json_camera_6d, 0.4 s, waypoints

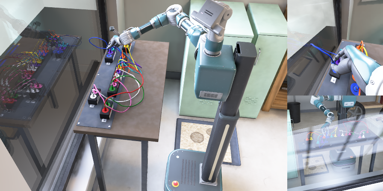R -237 -327 1807, -67 53 52, 4 -67 74, 0, tips 15 38 123, 15 60 125, 7 45 63, -10 43 55, -22 42 50. Base. Camera 1120, 0 -73 -69
{"arm": {"position": [-0.237, -0.327, 1.807], "rotation": [-0.743, -0.520, -0.422, 0.044, -0.667, 0.744], "gripper": 0.000, "thumb": [0.015, 0.038, 0.123], "index": [0.015, 0.060, 0.125], "middle": [0.007, 0.045, 0.063], "ring": [-0.010, 0.043, 0.055], "little": [-0.022, 0.042, 0.050]}, "base": [0.000, 0.000, 0.000]}

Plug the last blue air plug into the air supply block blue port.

{"arm": {"position": [-0.236, -0.315, 1.821], "rotation": [-0.744, -0.519, -0.421, 0.044, -0.667, 0.744], "gripper": 0.000, "thumb": [0.016, 0.046, 0.121], "index": [0.017, 0.048, 0.121], "middle": [0.006, 0.045, 0.063], "ring": [-0.010, 0.043, 0.055], "little": [-0.022, 0.042, 0.050]}, "base": [0.000, 0.000, 0.001]}
